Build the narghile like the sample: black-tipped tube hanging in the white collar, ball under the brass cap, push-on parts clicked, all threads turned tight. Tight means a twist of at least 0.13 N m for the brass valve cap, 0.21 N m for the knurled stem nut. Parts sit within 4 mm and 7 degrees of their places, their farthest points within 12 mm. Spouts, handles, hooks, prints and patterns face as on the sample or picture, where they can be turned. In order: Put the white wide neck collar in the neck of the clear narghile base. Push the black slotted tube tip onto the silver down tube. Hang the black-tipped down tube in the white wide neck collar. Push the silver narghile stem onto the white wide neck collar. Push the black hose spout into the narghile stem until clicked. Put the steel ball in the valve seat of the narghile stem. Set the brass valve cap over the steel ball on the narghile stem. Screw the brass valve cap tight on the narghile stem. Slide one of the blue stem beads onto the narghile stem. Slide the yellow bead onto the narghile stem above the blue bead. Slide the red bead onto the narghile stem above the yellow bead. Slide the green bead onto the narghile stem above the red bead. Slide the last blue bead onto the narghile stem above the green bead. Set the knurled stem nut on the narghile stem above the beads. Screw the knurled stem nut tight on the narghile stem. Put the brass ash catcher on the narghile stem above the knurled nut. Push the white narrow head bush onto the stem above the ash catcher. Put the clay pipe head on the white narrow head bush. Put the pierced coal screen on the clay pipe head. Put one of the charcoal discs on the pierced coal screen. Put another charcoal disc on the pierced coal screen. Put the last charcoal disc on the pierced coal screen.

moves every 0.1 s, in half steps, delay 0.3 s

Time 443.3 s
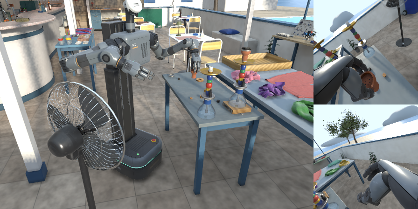C527 R489599526570558542552500414046t517515623i526578625m506578624r487540567e366599571 L575645684495600499472499596051t516486624i527420625m506417625r487458556e509632759

L524436419498486500500
L524436419498484498500
L524434417498484498500
L524434417498486500500
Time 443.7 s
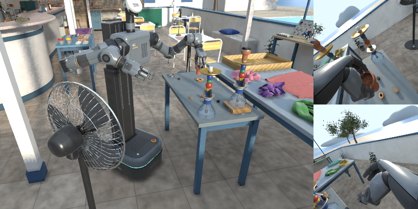C527 R489599526570558542552500414046t517515623i526578625m506578624r487540567e366599571 L581631666495600499461499592051t516486624i527420625m506417625r487458556e528627751

L522436417498486500500t506457486m500523494r500499500e565466425
L522438417498486498500
L522438415498486498500
L522438415498484500500
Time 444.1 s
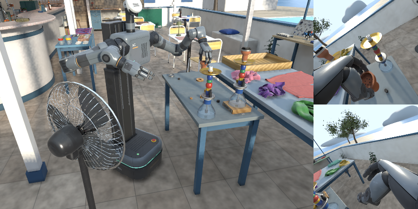C527 R488599526570558542552500414046t517515623i526578625m506578624r487540567e366599571 L586617648495600498451499587051t516486624i527420625m506417625r487458556e545618739

L520440413498484500500
L518442411500486500500
L514446411500486498500
L508456420498488498500
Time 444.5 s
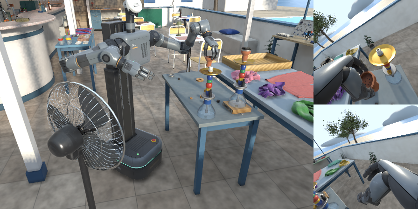C527 R489599526570558542552500414046t517515623i526578625m506578624r487540567e366599571 L591603629495600497441499581051t517486624i527419625m506417625r486457556e557609720

L505466430498490498500
L500480450498492500500
L495494468
L495500486
